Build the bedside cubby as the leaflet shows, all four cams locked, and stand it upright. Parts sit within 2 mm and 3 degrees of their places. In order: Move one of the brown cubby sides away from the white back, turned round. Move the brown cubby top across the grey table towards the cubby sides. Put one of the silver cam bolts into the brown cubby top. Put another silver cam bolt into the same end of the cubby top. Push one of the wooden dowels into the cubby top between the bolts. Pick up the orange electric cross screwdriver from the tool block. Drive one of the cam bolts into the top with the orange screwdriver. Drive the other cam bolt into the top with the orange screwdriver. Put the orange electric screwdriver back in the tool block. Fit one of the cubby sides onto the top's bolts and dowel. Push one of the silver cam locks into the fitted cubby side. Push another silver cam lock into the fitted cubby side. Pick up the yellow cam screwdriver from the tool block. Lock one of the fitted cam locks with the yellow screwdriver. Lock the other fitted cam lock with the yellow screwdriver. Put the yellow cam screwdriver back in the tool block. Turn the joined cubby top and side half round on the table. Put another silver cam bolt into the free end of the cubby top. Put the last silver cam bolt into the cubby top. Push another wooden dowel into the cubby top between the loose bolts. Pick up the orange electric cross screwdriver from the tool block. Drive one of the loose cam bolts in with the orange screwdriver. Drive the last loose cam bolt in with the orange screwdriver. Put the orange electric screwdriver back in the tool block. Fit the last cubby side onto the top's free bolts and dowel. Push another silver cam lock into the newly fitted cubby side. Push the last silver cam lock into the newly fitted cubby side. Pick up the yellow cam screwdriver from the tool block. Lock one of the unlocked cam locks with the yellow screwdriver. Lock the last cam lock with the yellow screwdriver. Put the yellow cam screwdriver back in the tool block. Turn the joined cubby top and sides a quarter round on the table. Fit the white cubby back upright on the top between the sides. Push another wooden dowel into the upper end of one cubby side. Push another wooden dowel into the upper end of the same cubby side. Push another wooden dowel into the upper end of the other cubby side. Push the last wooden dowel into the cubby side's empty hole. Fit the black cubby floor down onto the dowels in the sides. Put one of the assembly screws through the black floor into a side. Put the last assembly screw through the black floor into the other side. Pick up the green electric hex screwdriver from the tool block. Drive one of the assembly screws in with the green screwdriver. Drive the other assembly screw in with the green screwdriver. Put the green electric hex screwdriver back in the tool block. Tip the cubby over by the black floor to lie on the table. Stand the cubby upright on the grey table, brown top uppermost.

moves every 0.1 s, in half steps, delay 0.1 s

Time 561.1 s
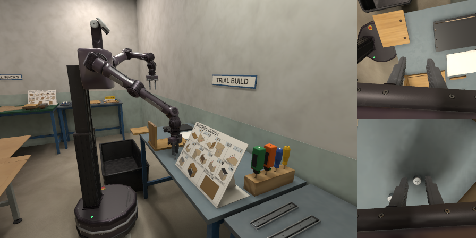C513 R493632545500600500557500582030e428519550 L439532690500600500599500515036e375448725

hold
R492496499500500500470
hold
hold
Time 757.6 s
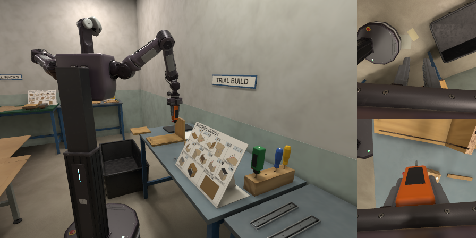C513 R496571584499600501580500561042e478448534 L305545651499600500513500599022e247465597

B501471465
B501482478
B501492491
B504493490
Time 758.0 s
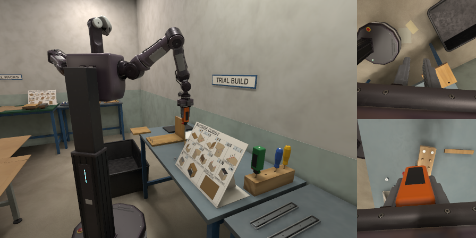C513 R512571570499600501585500553042e491448519 L327545654499600500523500597022e269466608

B510483477
B516470460
B520459446
B522451437
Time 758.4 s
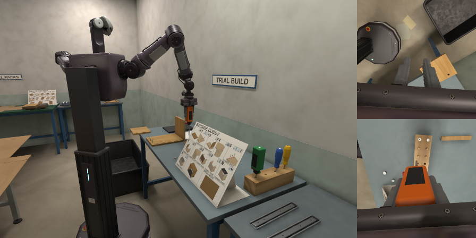C513 R521569561501600501589499545042e498448513 L344546661501600500531500595022e283465618

B524448433
B524448434
B522453439
B518460447
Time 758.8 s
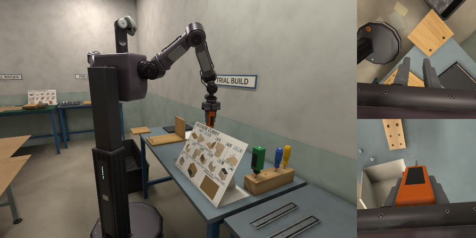C513 R553572533499600501596501526042e516448492 L401546667499600500550501587022e326465638

B514470459
B510481474
B504493489
hold
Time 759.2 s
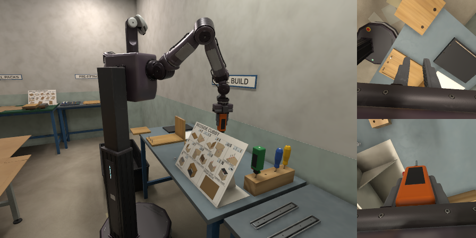C513 R564571516500600501599500515042e525447477 L428545665499600500559500581022e355466645

hold
hold
hold
hold
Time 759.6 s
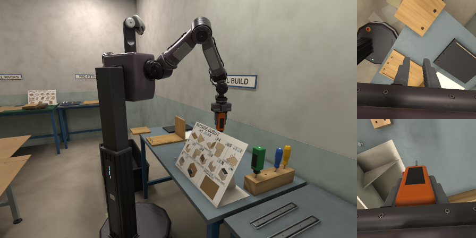C513 R562570517500600501599499516042e525448477 L425546666500600500559500581022e356465646

hold
hold
hold
hold
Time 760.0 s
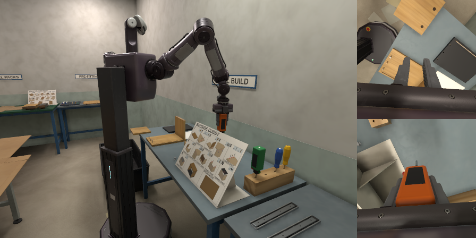C513 R564571516500600501599500516042e526448477 L427546666499600500559500581022e357465646

R492498485500508500500
R494502469500516500500
R496502452500524500500
R499502438500530500500
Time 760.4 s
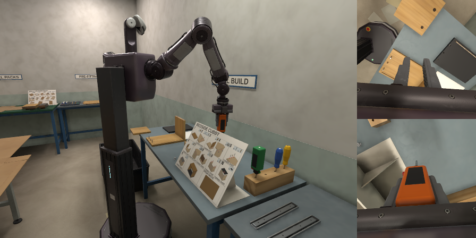C513 R563572512500600501600500507042e525448476 L426546666500600500559500581022e356465646

R510498435500534500500
R518494437498534499500
R532488440498534499500
R542484443500534500500
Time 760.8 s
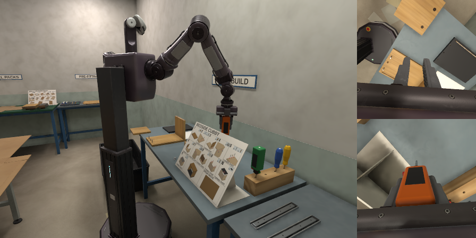C513 R568571497500600500598500478042e520446472 L426545666500600500559500581022e356465646

R553480444500532500500
R560478444498532499500
R563478443498534499500
R563478443498534499500
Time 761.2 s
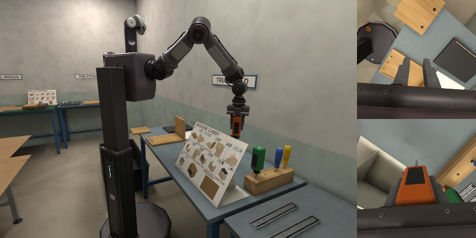C513 R579568486500600500590500457042e521448471 L426546666500600500559500581022e356465646

R560480444499534497500
R556486446501534498500e526526507
R550494445500534500500e529532509
R545500445498534499500e530536507
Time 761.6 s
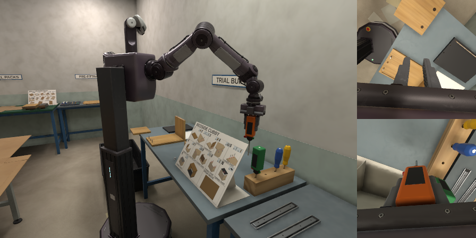C513 R593566473500600500576500435042e526453472 L426546666500600500559500581022e356465646

R539510444498532499500
R535516444498532499500
R526524444500534500500
R520528445501534498500
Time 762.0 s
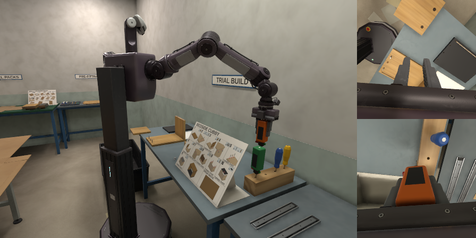C513 R602569461499600500557500418042e532462473 L426546666500600500559500581022e356465646

R515526456499526497500
R507520470498518499500
R500508484498510499500
hold
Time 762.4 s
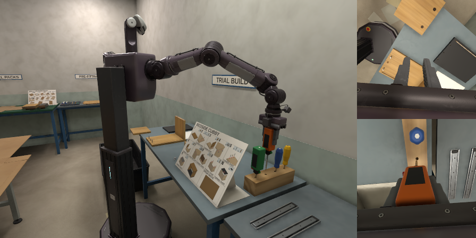C513 R606575452500600500541500409042e536473473 L426545666500600500559500581022e356465646

hold
hold
hold
hold
hold
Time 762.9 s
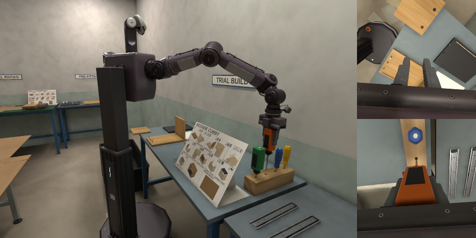C513 R606575452500600499541499409042e536473472 L426546666500600500559500581022e356465646

hold
hold
R496504500
R496516500503500499500
R496520498
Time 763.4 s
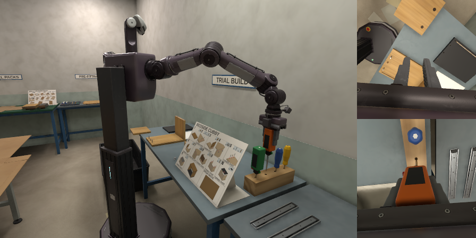C513 R606576452500600499541499409042e536474472 L426546666500600500559500581022e356465646

R498518499
R496516500
R495514502
R495506502
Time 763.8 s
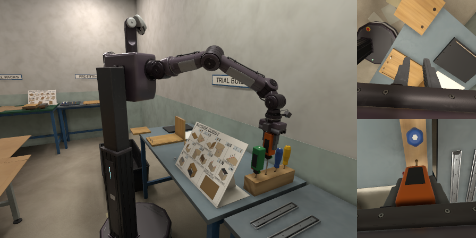C513 R606581452500600501541501409042e537478472 L426546666500600500559500581022e356465646

R494498499
hold
hold
hold
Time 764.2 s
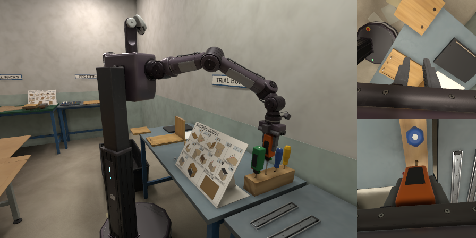C513 R606583452500600501541500409042e537479472 L426546666500600500559500581022e356465646

hold
hold
R495494502
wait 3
R494512499
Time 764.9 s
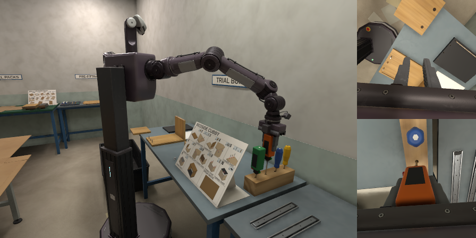C513 R606583453500600500541500409042e537479472 L426546666500600500559500581022e356465646

R494528499
R496536500500498500500
R497532501
R495526502500500500500
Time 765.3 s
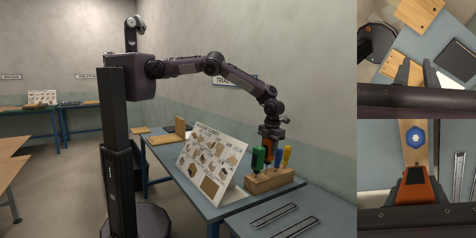C513 R606589453500600500542500409042e538484473 L426546666500600500559500581022e356465646

R493518501
R494516499e502518508 L496500500
R494512499e505510507
hold
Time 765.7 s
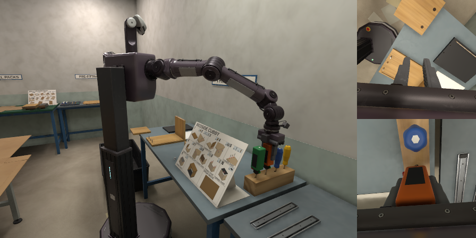C513 R606595452500600500541500409042e539489474 L426546666500600500559500581022e356465646

hold
hold
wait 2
R493496501500500500528
hold
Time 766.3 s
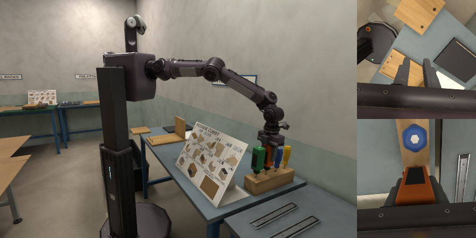C513 R606595452500600500541500409042e539490474 L426546666500600500559500581022e356465646

hold
hold
hold
hold
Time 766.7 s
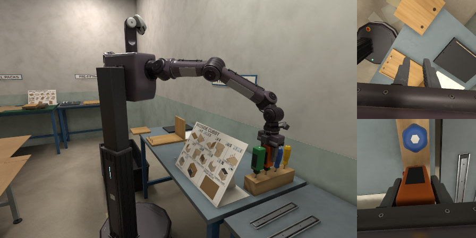C513 R606595452500600500541500409057e539490474 L426546666500600500559500581022e356465646

R494496499
R496488500
R496478503
R495468502e492486494
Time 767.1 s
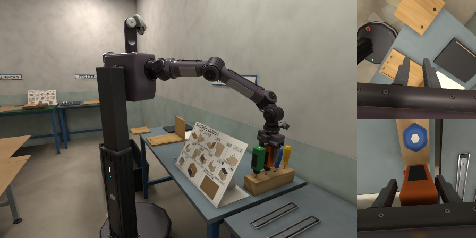C513 R606595452500600500541500409070e539490474 L426546666500600500559500581022e356465646

R491452500
R490430497
R489420494
R490428497
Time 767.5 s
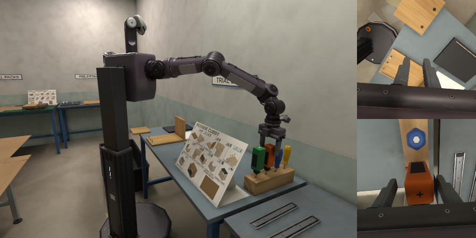C513 R606585453500600500541500409070e538482473 L426546666500600500559500581022e356465646

R496444500
R497460501
R496480500
R496492500
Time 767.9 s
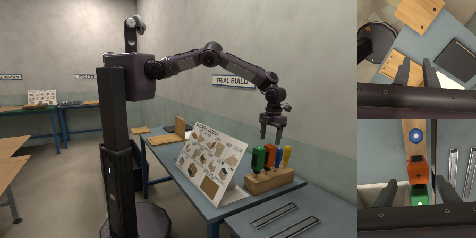C513 R606573452500600500541500409070e535473472 L426546666500600500559500581022e356465646

hold
hold
R496492500 L496494500
R497480501e503482504 L496482500e504480502
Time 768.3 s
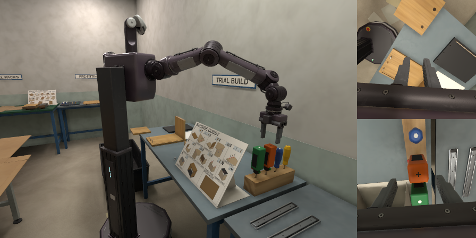C513 R606572452500600500541500409070e535473472 L426546666500600500559500581022e356465646

R496464500e503464504 L498466499e505462503
R496454500e502456501 L496456498e505454503
R496454500e502458501 L496456498e504456502
R496460500e502464501 L496462500e505460503
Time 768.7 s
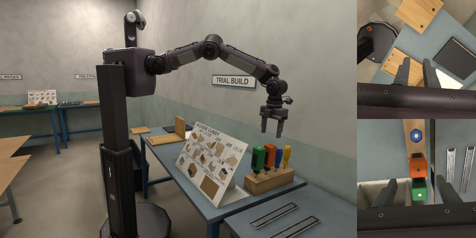C513 R606564453500600500541500409070e535465472 L426537666500600500559500581022e356459646

R496476500e502478501 L496476500e506474501
hold
hold
hold
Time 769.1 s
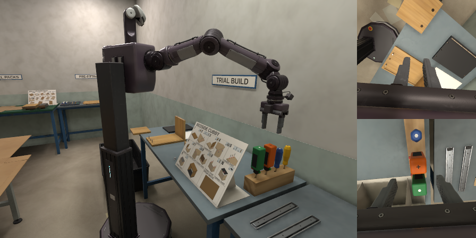C513 R606560453500600500541500409070e535460472 L426534666500600500559500581022e356453646

hold
hold
R494462499
R496428500
R496414500
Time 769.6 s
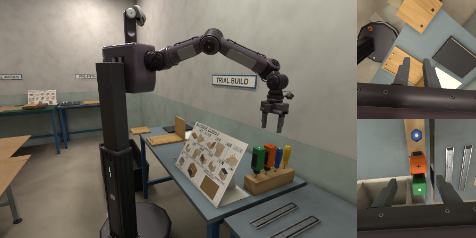C513 R606557453500600500541500409070e535458472 L426533666500600500559500581022e356453646

R493424501
R496452500
hold
hold
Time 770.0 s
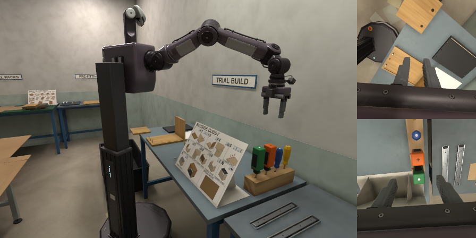C513 R605542453500600500541500409070e532450473 L426533666500600500559500581022e356453646

hold
hold
hold
hold
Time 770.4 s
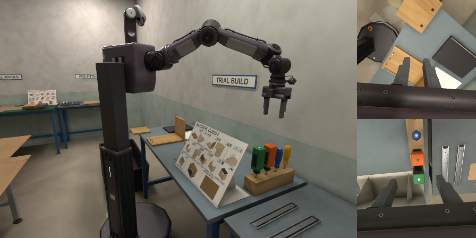C513 R606542453500600500541500409070e533450474 L427533666500600500559500581022e356453646

hold
R495500502503498499500
R493504505504494500500
R491506509504492500500
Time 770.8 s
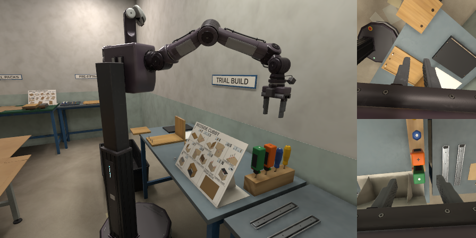C513 R605542453500600502542501409070e532450473 L426533666500600500559500581022e356453646

R491506513507490499500
R489508517508488498500e495506488
R487510520510486499500e494512486
R485512524512484499500e494514486
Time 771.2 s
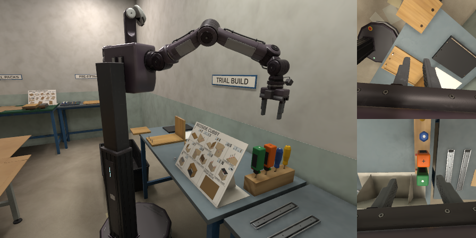C513 R604544456500600506549505413070e531451471 L426533666500600500559500581022e356453646

R485514528512480499500e494514486
R485514533513478498500e495518484
R485514540515476497500e493518483
R484514546516474495500e494516486
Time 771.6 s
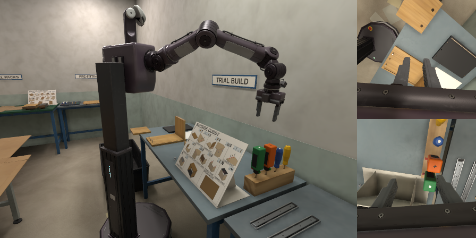C513 R602547462500599515561512422070e529454467 L426533666500600500559500581022e356453646

R484514551517472493500e494518486
R484514555519470494500e493526483
R486512560520468493500e495530484
R486510568521466491500e496528486
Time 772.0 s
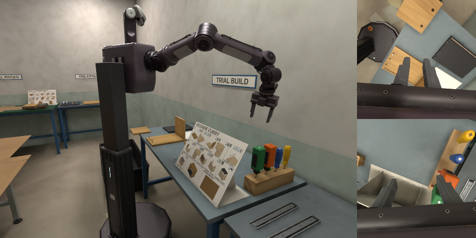C513 R599551473499596528577519439070e527458463 L426533666500600500559500581022e356453646

R486504572520464488500e497528489
R485500578521462486500e497528489
R485496583522460485500e501534494
R484494589522460485500e503532495
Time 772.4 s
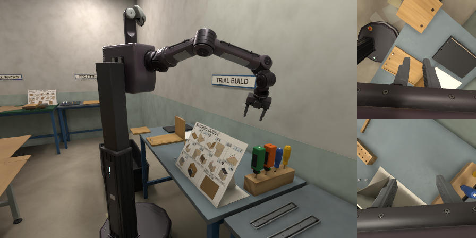C513 R597553489497591542592519465070e525464460 L426533666500600500559500581022e356453646

R479494602521460486500e509536500
R464496622521458491500e516536509
R447496644520458497500e524536522
R427496661516458504500e535536532
